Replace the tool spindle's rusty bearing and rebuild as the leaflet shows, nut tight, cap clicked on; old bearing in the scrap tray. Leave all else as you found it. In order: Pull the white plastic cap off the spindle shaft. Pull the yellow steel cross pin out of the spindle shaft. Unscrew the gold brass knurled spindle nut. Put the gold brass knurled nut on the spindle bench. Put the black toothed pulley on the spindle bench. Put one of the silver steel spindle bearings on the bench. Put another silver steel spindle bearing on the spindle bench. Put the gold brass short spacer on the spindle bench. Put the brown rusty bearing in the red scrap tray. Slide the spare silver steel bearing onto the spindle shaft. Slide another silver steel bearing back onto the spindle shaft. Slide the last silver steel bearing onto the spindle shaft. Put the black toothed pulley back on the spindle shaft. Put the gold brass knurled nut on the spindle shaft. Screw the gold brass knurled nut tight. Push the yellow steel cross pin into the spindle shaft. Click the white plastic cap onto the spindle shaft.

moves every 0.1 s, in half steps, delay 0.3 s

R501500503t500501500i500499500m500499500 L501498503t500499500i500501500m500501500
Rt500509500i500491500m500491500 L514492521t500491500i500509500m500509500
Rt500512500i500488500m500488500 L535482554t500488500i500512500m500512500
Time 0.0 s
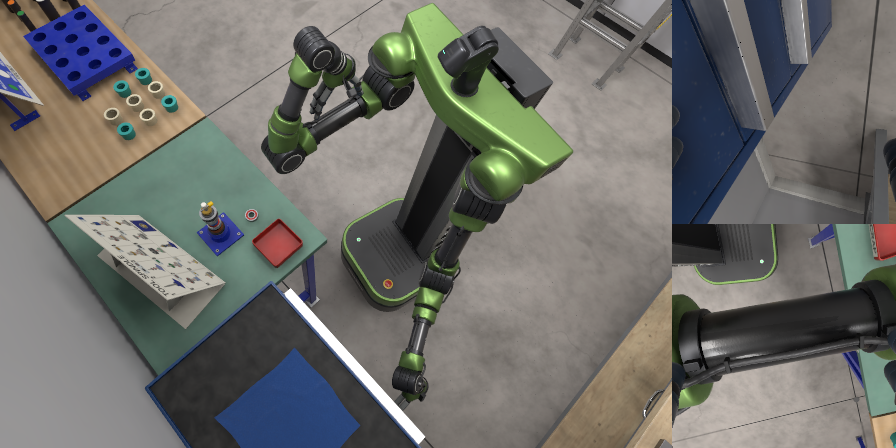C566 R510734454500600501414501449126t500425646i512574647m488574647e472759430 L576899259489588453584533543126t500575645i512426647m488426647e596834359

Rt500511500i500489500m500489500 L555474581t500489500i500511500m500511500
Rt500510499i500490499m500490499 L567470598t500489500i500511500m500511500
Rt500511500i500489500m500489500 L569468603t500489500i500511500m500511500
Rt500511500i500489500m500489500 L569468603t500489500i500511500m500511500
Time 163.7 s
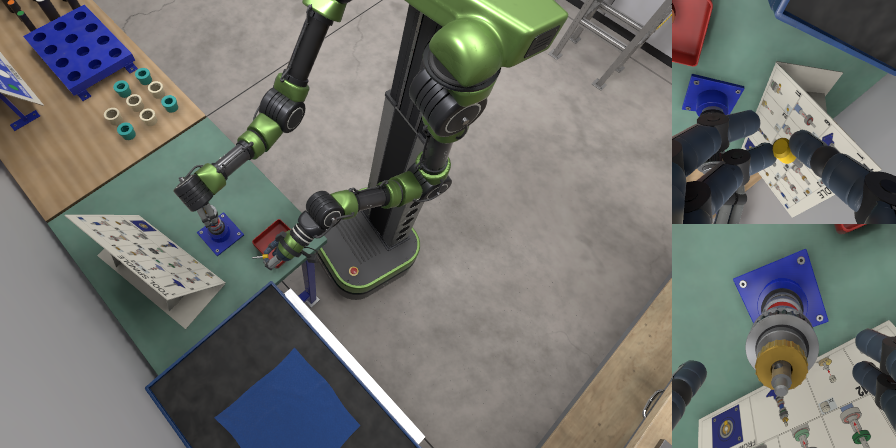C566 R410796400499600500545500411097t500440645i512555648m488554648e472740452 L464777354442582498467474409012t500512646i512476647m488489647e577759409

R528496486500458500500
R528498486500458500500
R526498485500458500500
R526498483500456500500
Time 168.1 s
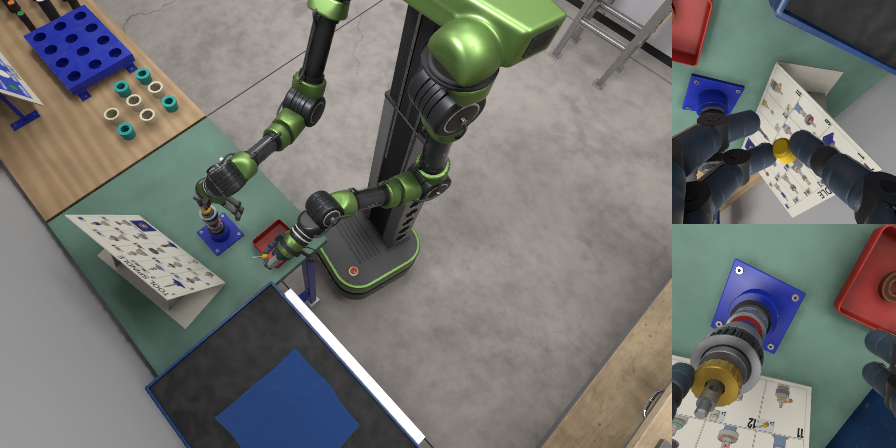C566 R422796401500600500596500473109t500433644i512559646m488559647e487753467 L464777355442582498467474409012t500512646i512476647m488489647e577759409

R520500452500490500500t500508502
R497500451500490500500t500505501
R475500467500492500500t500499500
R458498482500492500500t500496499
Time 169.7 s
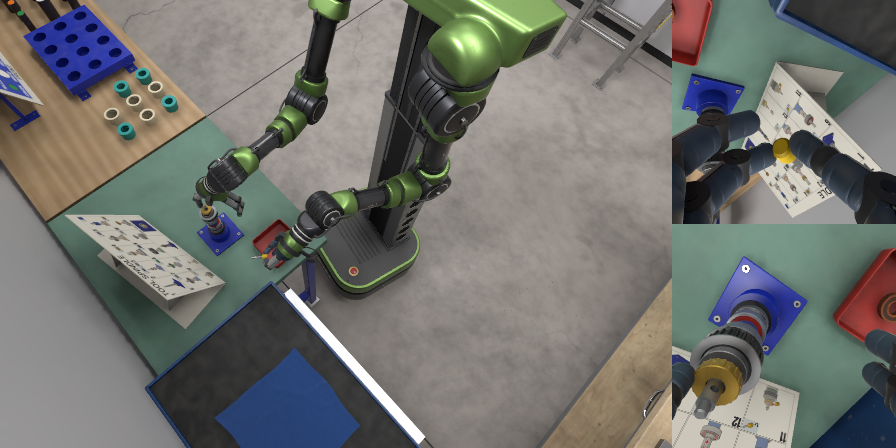C566 R422797403500600500599500487109t500433644i512559646m488559647e489754470 L464777354442582498467474409012t500512646i512476647m488489647e577759409

R528498454500490500500t500509502
R504500451500490500500
R481500460500492500500t500499500
R462498475498492499500t500496499
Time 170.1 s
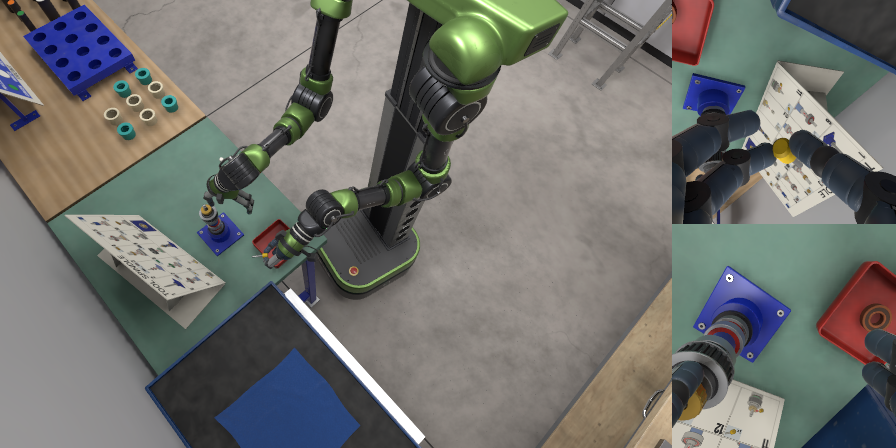C566 R430797403499600500599501489102t500440645i512559646m488559647e492755472 L464777355442582498467474409012t500512646i512476647m488489647e576759409

R454498491498492499500
R457498509500492500500
R465498524500494500500t500498500
R473498537500494500500
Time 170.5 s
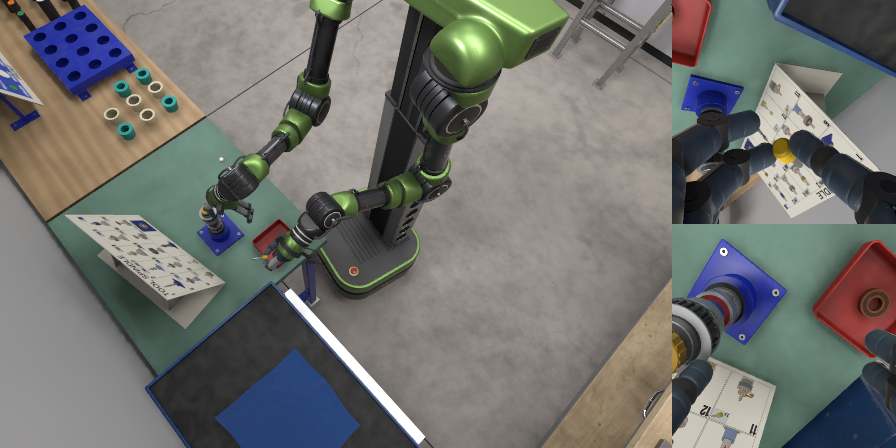C566 R428797395500600500600501494099t500443646i512559646m488559647e490753467 L464777354442582498467474409012t500512646i512476647m488489647e576759409

R482498541500496500500t500496499
R493500535
Rt500501500
Rt500503501
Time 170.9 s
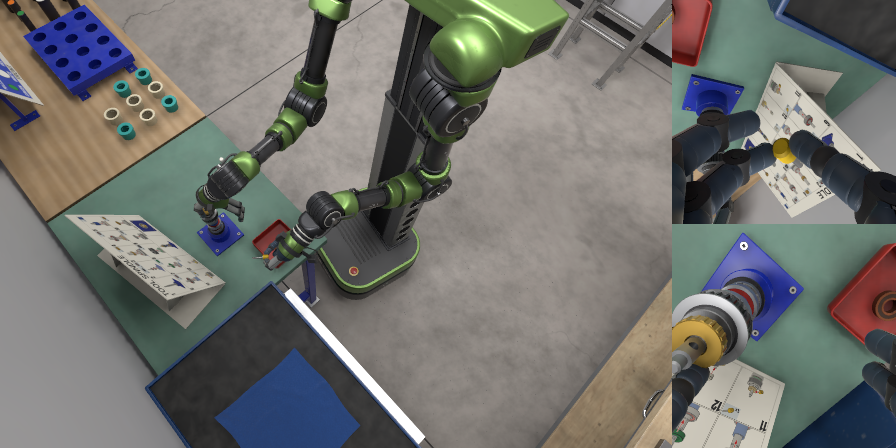C566 R422797396500600500600500499102t500440646i512559646m488559647e487753467 L464777354442582498467474409012t500512646i512476647m488489647e577759409

Rt500504501
Rt500505501
Rt500506501
R501498503t500507502
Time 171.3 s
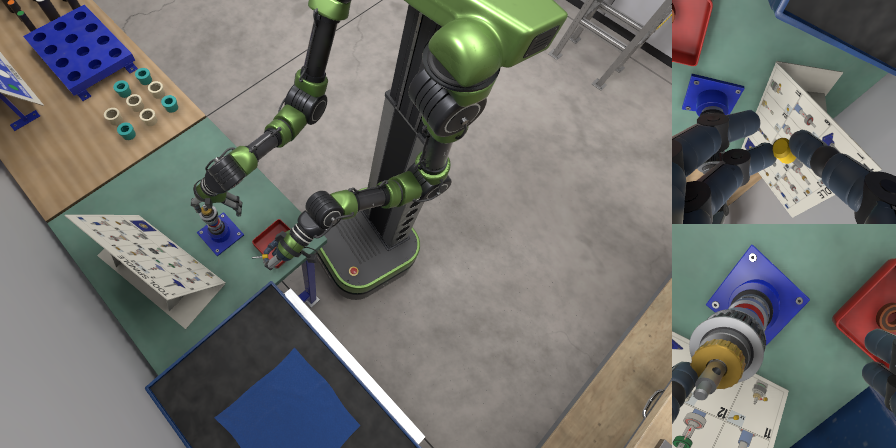C566 R420797400500600500600500500107t500435644i512559646m488559647e488754470 L464777354442582498467474409012t500512646i512476647m488489647e577759409

R490498505500500500500t500508502
R481498506500498500500t500508502
R482500505500496500500t500507501
hold
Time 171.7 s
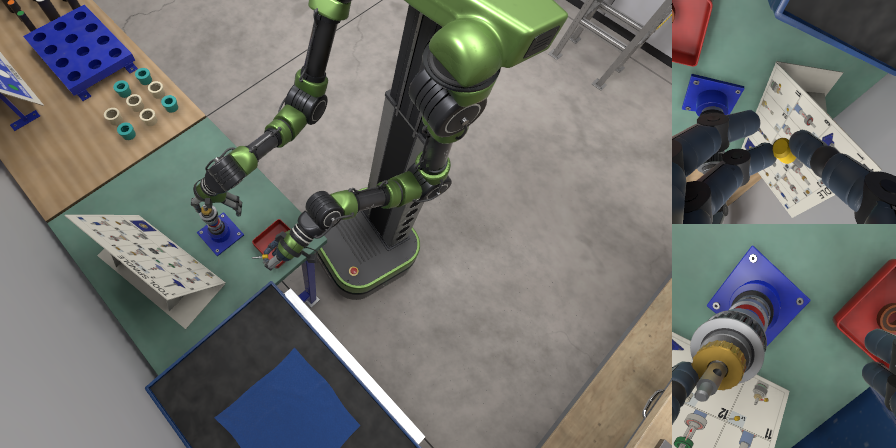C566 R420797400500600500600500500106t500436645i512559646m488559647e488754470 L464777354443582498467474409012t500512646i512476647m488489647e577759409

Rt500499500
R499498502t500496499
hold
hold
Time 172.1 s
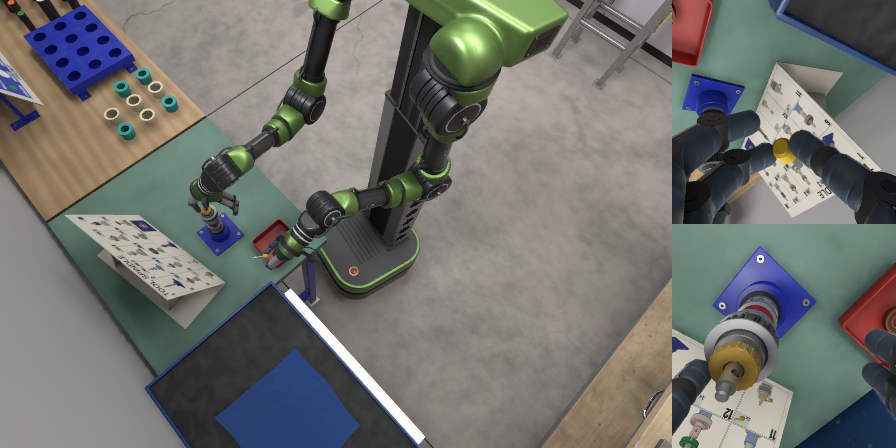C566 R417797401500600500600500502098t500444646i512559646m488559647e486753469 L464777354442582498467474409012t500512646i512476647m488489647e577759409

hold
hold
R501498504
hold
hold
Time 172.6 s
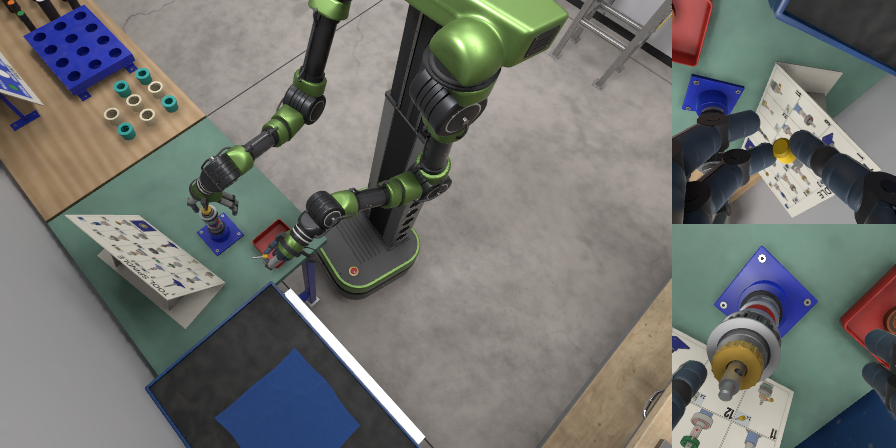C566 R417797401500600500600500502102t500440645i512559646m488559647e486753469 L464777354442582498467474409012t500512646i512476647m488489647e577759409

hold
R515500480
R527502463
R534502467
R529500488
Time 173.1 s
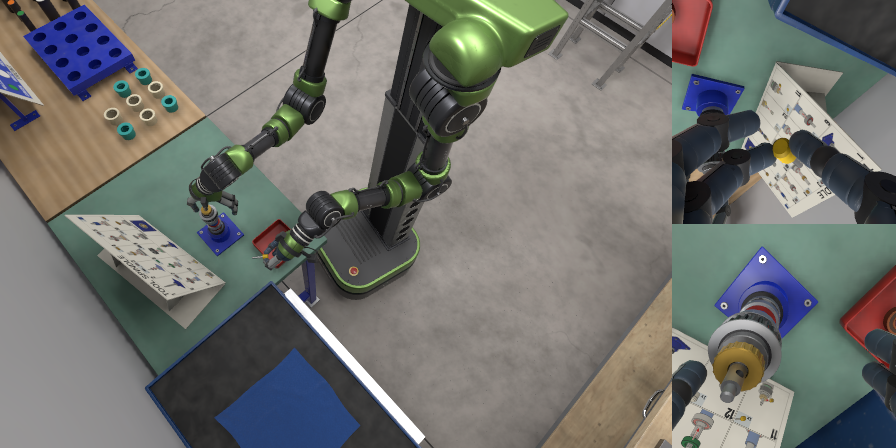C566 R417797401500600500600500502102t500440645i512559646m488559647e486753469 L464777354442582498467474409012t500512646i512476647m488489647e577759409

R514500509500498500500
R501498521
R495500528500498500500
R493500534
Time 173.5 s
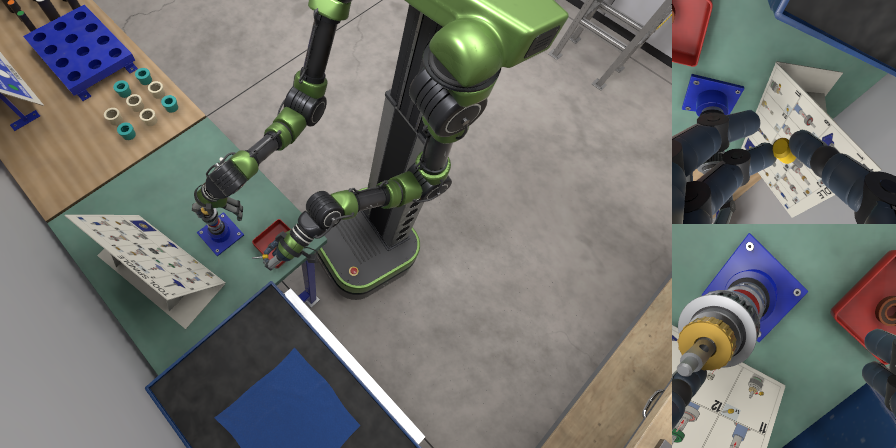C566 R421797396500600500600500502102t500440645i512559646m488559647e487753467 L464777354442582498467474409012t500512646i512476647m488489647e577759409

R498500537500500500500
R502498539500500500500t500504501
R509498537500498500500t500506502
R512500533t500507502
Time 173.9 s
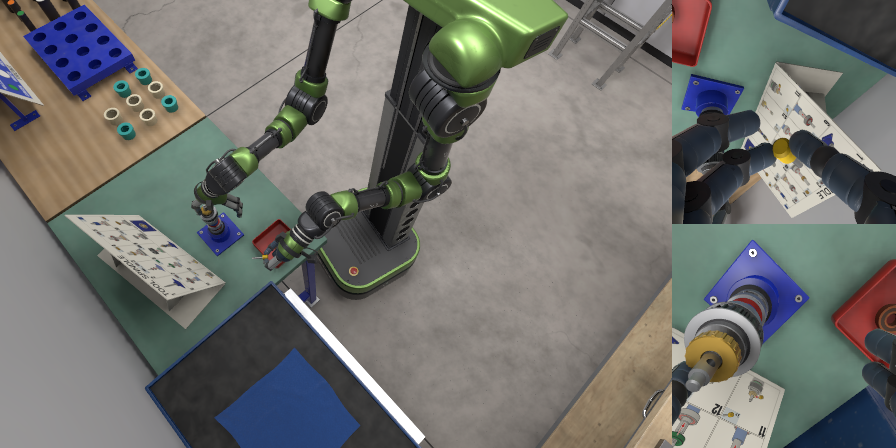C566 R420797399500600500600500504106t500436645i512559646m488559647e488754469 L464777354443582498467474409012t500512646i512476647m488489647e577759409

R503500524t500508502
R489500513502498501500t500509502
R478500489
R476500465500498500500t500506501
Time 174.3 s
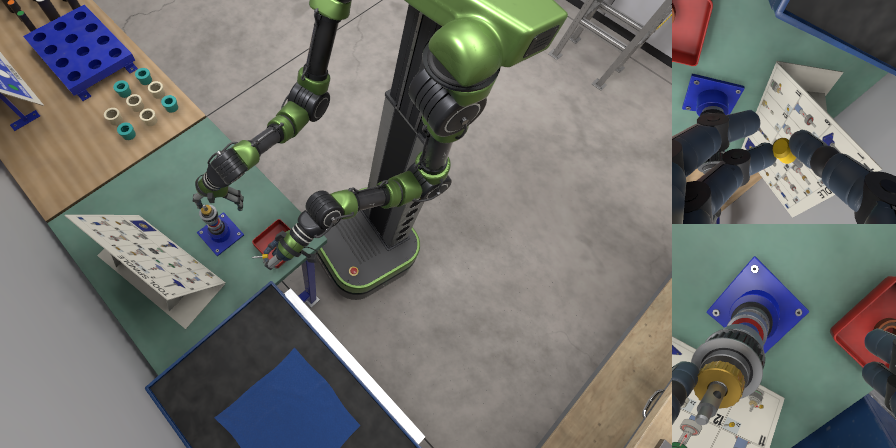C566 R421797405500600500600500505106t500436645i512559646m488559647e490755473 L464777354442582498467474409012t500512646i512476647m488489647e577759409

R496500448500498500500t500503500
R518498445t500501500
R531498464500496500500
R531498489t500499500
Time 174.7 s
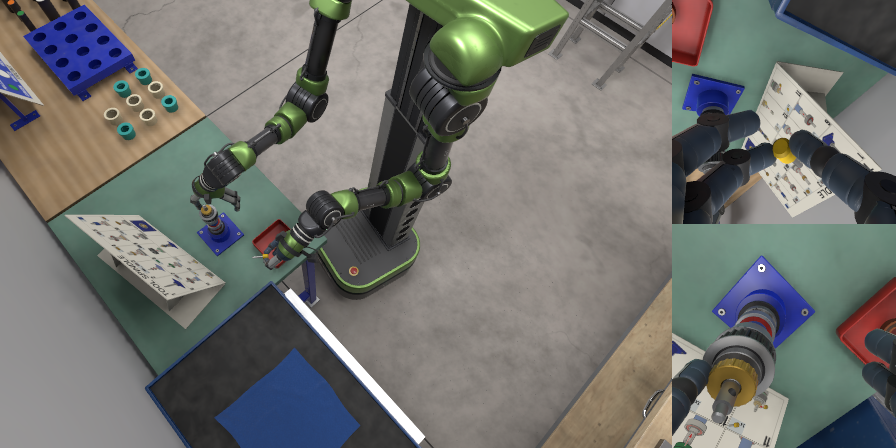C566 R418797404500600500600500505099t500443647i512559646m488559647e488755472 L464777354442582498467474409012t500512646i512476647m488489647e577759409

R515498511t500498499
R501498523500498500500t500497499
R493498529500498500500
R491498533500498500500
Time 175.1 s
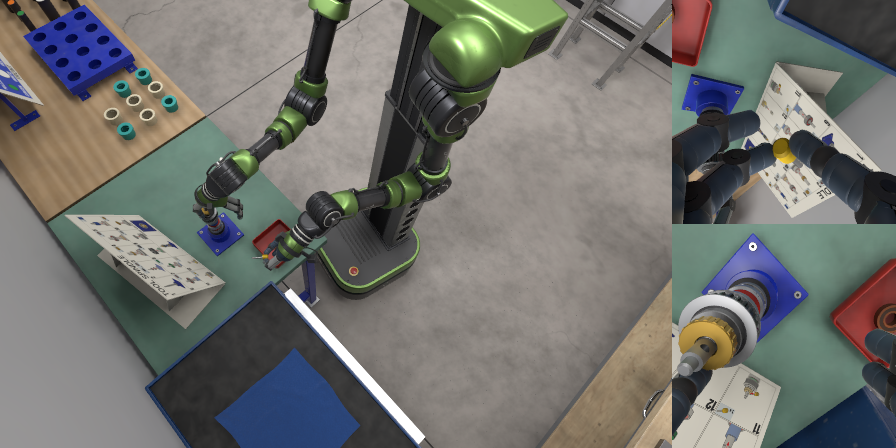C566 R422797397500600500600500507100t500442646i512559646m488559647e488753468 L464777354442582498467474409012t500512646i512476647m488489647e577759409

R496498537
R500498538
R508500539500500500500t500505501
R510498535
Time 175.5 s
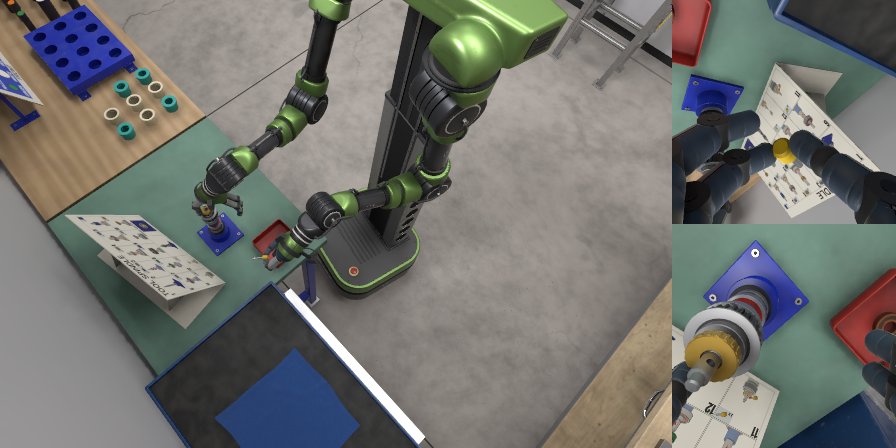C566 R420797400500600500600500510105t500437645i512559646m488559647e488754470 L464777354443582498467474409012t500512646i512476647m488489647e577759409

R502498526500498500500t500508502
R487500513t500509502
R477500488t500508502
R476500463500498500500t500506501
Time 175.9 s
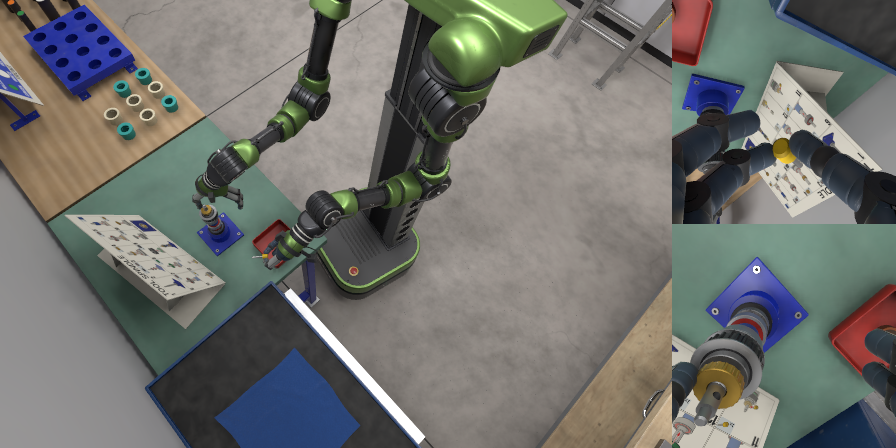C566 R421797405500600500600500510107t500435644i512559646m488559647e490756474 L464777354442582498467474409012t500512646i512476647m488489647e577759409

R498498449
R522498446500496500500t500501500
R535498465t500499500
R531498489
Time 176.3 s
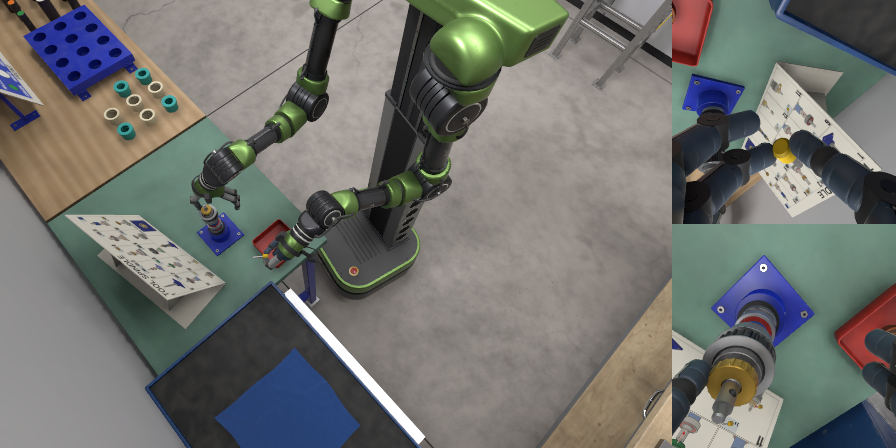C566 R418797404500600500599500511099t500443646i512559646m488559647e488755473 L464777354442582498467474409012t500512646i512476647m488489647e577759409

R515498511499498502500t500498500
R499498523t500497499
R491500529500498500500
R489500534500498500500
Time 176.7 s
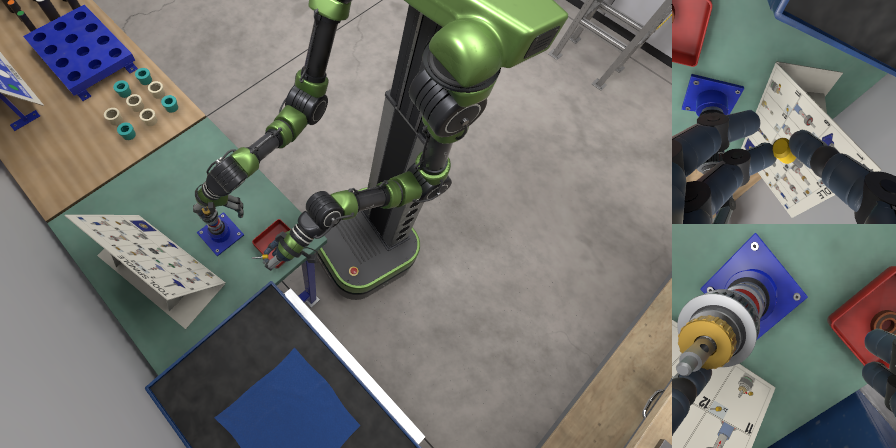C566 R422797397500600500599500513100t500442646i512559646m488559647e488754469 L464777354442582498467474409012t500512646i512476647m488489647e577759409

R494498538
R500498538
R505498537500500500500t500505501
R507500536t500507502
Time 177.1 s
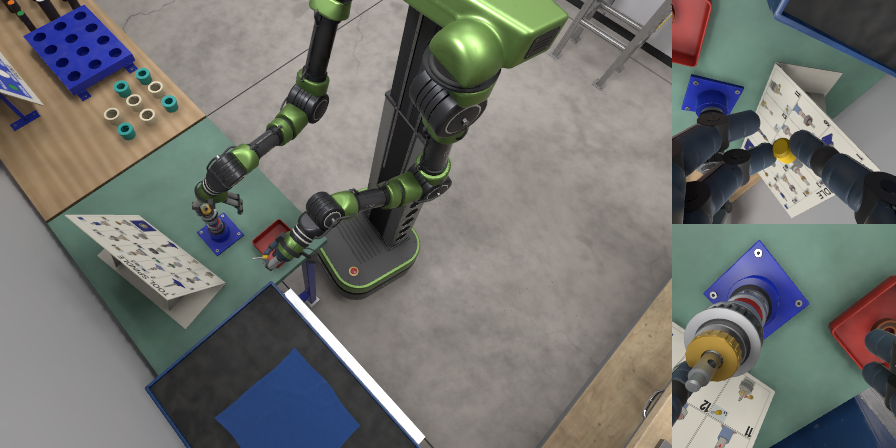C566 R421797400500600500599500515105t500437645i512559646m488559647e489755472 L464777354443582498467474409012t500512646i512476647m488489647e577759409

R499500527500498500500t500508502
R487500513t500508502
R479498487500498500500t500508501
R476498465t500506501
